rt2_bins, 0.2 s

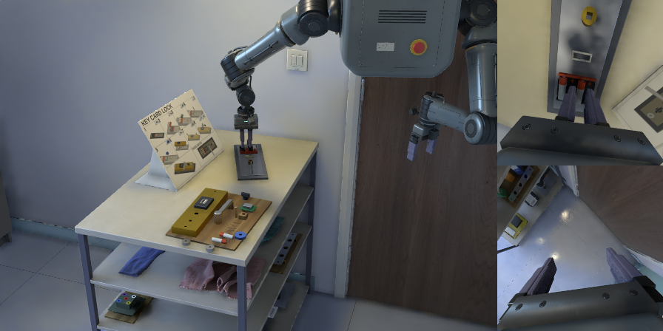R 235 -176 107, 9 7 -99, 63 -78 1, 94. L 418 489 48, -1 0 -100, -14 99 0, 19. Base. Camera -1853 307 1040, 90 7 -43, 7 -100 -1

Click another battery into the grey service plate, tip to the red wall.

0 128 128 128 128 128 128 0 128 128 129 128 128 128 202 128 128 128
